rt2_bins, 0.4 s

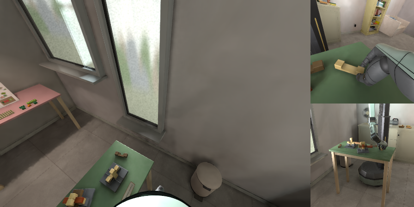R 43 473 783, -2 -38 -92, -100 0 3, 7, tips 19 36 148, 21 74 150, 7 49 78, -14 47 70. Base. Head -4 40. Camera 115 -5 1683, 76 -5 -64, -6 -100 0

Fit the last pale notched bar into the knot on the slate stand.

0 129 128 136 131 129 127 255 128 128 128 128 128 128 128 128 128 128 128 128 128 128 128 128 128
